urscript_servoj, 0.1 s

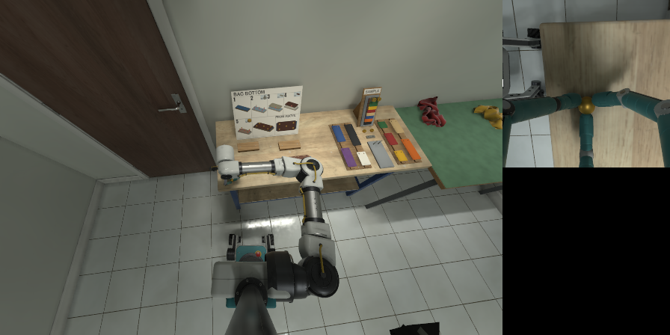R joints 88 12 -84 110 83 -96 122, 490 116 860, 1 1 -100, 91 -41 0, 14, tips 0 -12 199, 11 7 199, -12 7 199. Torso joints 277. Base. Camera 127 -3 1780, 44 0 -90, 1 -100 0
servoj([1.5337, 0.2048, -1.4713, 1.9120, 1.4553, -1.6749, 2.1209])
rq_move(235)
set_thumb([0.000, -0.012, 0.199])
set_index([0.011, 0.007, 0.199])
set_middle([-0.012, 0.007, 0.199])
set_torso([0.277])
set_base([0.000, 0.000, 0.0000])

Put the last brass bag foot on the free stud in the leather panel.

servoj([1.5630, 0.2759, -1.4414, 2.0055, 1.4430, -1.6883, 2.1633])
rq_move(254)
set_thumb([0.000, -0.008, 0.198])
set_index([0.005, 0.004, 0.197])
set_middle([-0.006, 0.004, 0.197])
